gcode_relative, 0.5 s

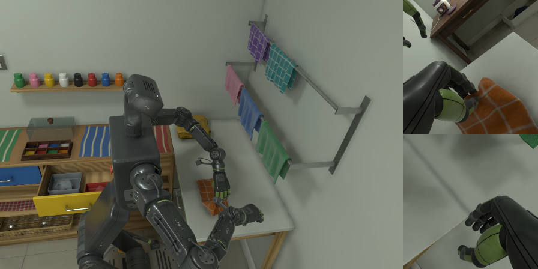R 473 -244 332, 30 11 -95, 88 35 32, 35, tips 15 22 124, 21 71 125, 4 71 125, -13 73 122, -28 75 109. L 412 -24 233, -1 -14 -99, 8 99 -14, 0, tips 17 -46 121, 21 -59 126, 4 -56 124, -13 -52 122, -27 -54 109. Base. Camera -48 -923 1383, 28 75 -60, 95 -28 10

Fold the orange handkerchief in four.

T1 G91 G1 X-0.2 Y0.4 Z0.2 A0.0 B0.0 C0.0 S35.2
T2 G91 G1 X2.9 Y36.1 Z20.4 A-8.0 B0.9 C0.1 S0.5
